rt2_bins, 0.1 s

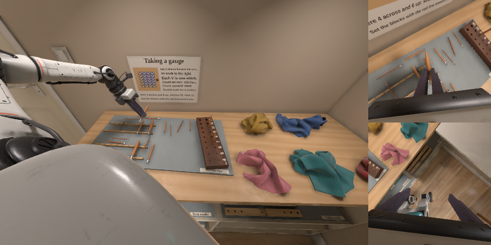R 274 -280 331, 15 3 -99, -29 -95 -8, 128. L 382 601 122, 36 -17 -92, 21 -94 26, 11. Base. Head 42 41. Camera 132 57 545, 56 51 -66, 67 -74 0

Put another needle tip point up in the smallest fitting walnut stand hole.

0 128 128 128 128 128 128 0 139 116 132 128 118 121 255 128 128 128 128 128
